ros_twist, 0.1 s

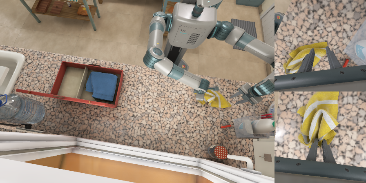R 543 162 930, -8 33 -94, 99 -6 -11, 17. L 550 385 996, 0 0 -100, 71 71 0, 41. Base. Camera 940 -261 1987, -31 -5 -95, -17 98 1

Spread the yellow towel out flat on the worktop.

right_twist: {linear: {x: -0.004, y: 0.002, z: -0.002}, angular: {x: 0.00, y: 0.00, z: 0.00}}
right_gripper: {position: 0.009}
left_twist: {linear: {x: 0.000, y: 0.000, z: 0.000}, angular: {x: 0.00, y: 0.00, z: 0.00}}
left_gripper: {position: 0.041}
cmd_vel: {linear: {x: 0.000, y: 0.000}, angular: {z: 0.00}}
